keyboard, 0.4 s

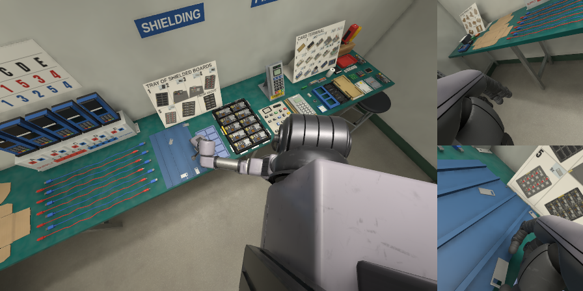R -127 885 378, 0 100 0, -58 0 81, 27, tips 15 18 109, 24 76 110, 5 44 74, -11 40 66, -27 37 60. L -222 706 -375, 0 100 0, 97 0 -24, 96, tips 15 12 123, 26 -105 124, 5 -106 125, -16 -106 122, -40 -102 103. Base. Head -76 66. Camera 900, 0 91 41, 100 0 0

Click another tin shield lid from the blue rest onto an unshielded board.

R> f14 s1
